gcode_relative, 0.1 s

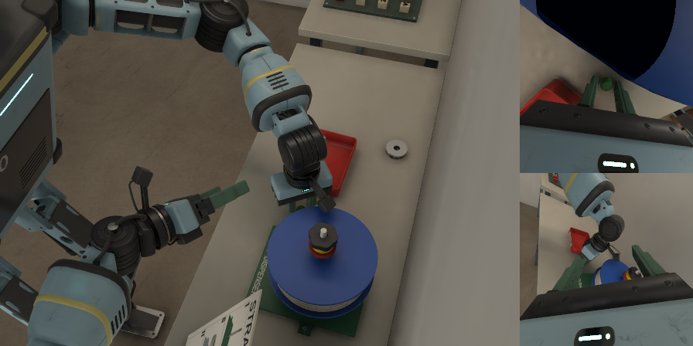R 454 80 234, 53 82 -22, 63 -21 74, 88. L 545 214 16, -1 0 -100, -81 -59 0, 30. Base. Camera 717 -392 1020, -23 54 -81, 95 32 -5

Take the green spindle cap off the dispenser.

T2 G91 G1 X0.0 Y0.0 Z0.0 A0.0 B0.0 C0.0 S41.7
